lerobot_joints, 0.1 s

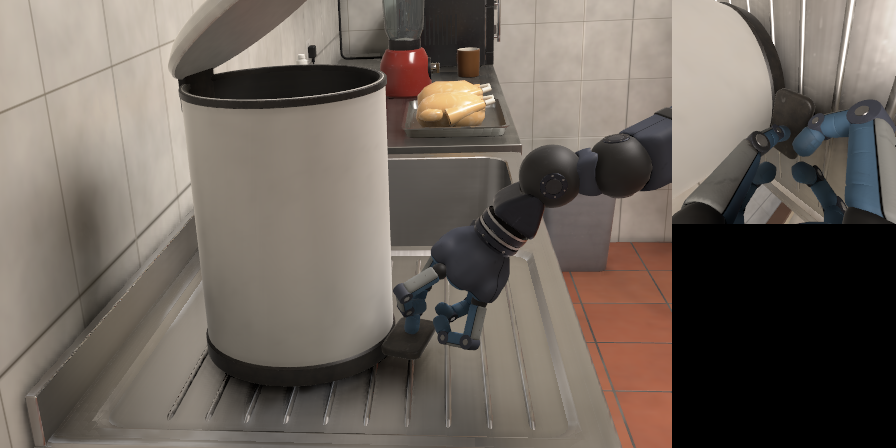R joints -17 -4 85 19 -42 -133, 414 38 42, 62 -6 -78, -51 72 -47, 7, tips 0 0 147, 23 0 108, 0 23 108, -23 0 108. Torso joints 623. Camera 375 968 508, 13 -93 -33, -99 -12 -5
{"j1.pos": -17.2, "j2.pos": -4.3, "j3.pos": 84.9, "j4.pos": 19.5, "j5.pos": -42.3, "j6.pos": -133.1, "grip.pos": 5, "thumb_x.pos": 0.0, "thumb_y.pos": -0.4, "thumb_z.pos": 146.9, "index_x.pos": 23.1, "index_y.pos": -0.1, "index_z.pos": 108.3, "middle_x.pos": 0.0, "middle_y.pos": 23.0, "middle_z.pos": 108.2, "ring_x.pos": -23.3, "ring_y.pos": 0.1, "ring_z.pos": 108.2, "t1.pos": 622.9}

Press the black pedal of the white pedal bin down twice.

{"j1.pos": -16.7, "j2.pos": -3.7, "j3.pos": 80.9, "j4.pos": 17.9, "j5.pos": -40.0, "j6.pos": -131.8, "grip.pos": 4, "thumb_x.pos": 0.0, "thumb_y.pos": 0.0, "thumb_z.pos": 147.0, "index_x.pos": 23.6, "index_y.pos": -0.2, "index_z.pos": 108.3, "middle_x.pos": -0.1, "middle_y.pos": 23.7, "middle_z.pos": 108.9, "ring_x.pos": -23.1, "ring_y.pos": 0.1, "ring_z.pos": 108.9, "t1.pos": 622.0}
